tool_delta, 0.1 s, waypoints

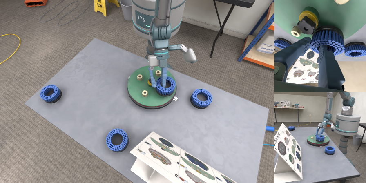R 94 603 394, 5 82 -57, 100 -1 9, 29. Base. Camera 694, -4 86 51, 100 5 0

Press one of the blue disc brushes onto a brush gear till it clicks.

R500500500500499500471 B500500500
